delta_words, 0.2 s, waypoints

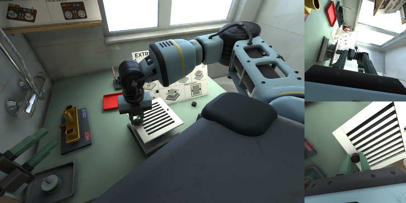R -60 428 345, 0 100 1, 98 0 20, 26. L -280 326 199, 47 0 88, -1 -100 0, 45. Base. Head -39 43. Camera 556, 0 69 73, 100 0 0

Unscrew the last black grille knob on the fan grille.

R left 2 down 1 near 6 ccw 28 close 26 L left 1 near 1 tipaway 0 B500500500
